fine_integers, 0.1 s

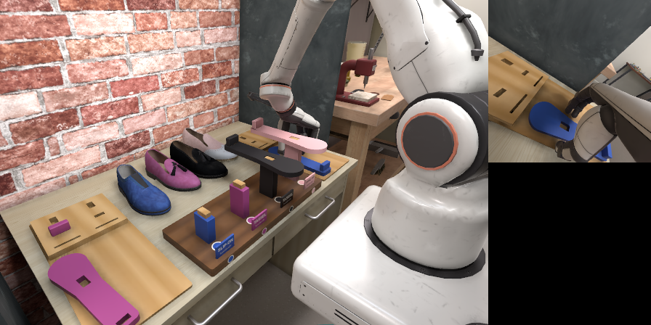R 529 -337 35, 1 1 -100, -9 -100 -1, 68, tips 21 21 177, 33 111 178, 9 111 178, -14 57 94, -30 56 84. Base. Camera 28 453 495, 60 -64 -48, -73 -68 0
52899,-33746,3526,-31303,1423,-85,6829,2128,2128,17680,3344,11058,17770,887,11114,17781,-1369,5703,9382,-3016,5553,8428,0,0,0

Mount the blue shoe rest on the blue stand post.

52905,-33721,2833,-31313,1413,-101,6878,2083,2068,17629,3341,11061,17767,887,11174,17756,-1377,5707,9315,-2987,5554,8444,-8,-5,-1
